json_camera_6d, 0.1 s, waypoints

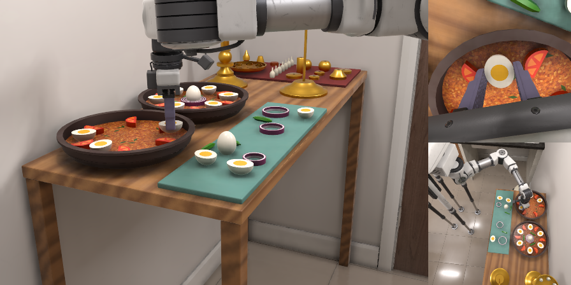R -97 -48 1132, 2 94 34, 9 34 -94, 40. Base. Camera 411, -2 -94 -35
{"arm": {"position": [-0.097, -0.048, 1.132], "rotation": [0.996, -0.046, 0.078, 0.089, 0.340, -0.936], "gripper": 0.040}, "base": [0.000, 0.000, 0.000]}

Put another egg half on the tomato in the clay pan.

{"arm": {"position": [-0.096, -0.039, 1.134], "rotation": [0.997, -0.038, 0.072, 0.081, 0.342, -0.936], "gripper": 0.038}, "base": [0.000, 0.001, 0.000]}
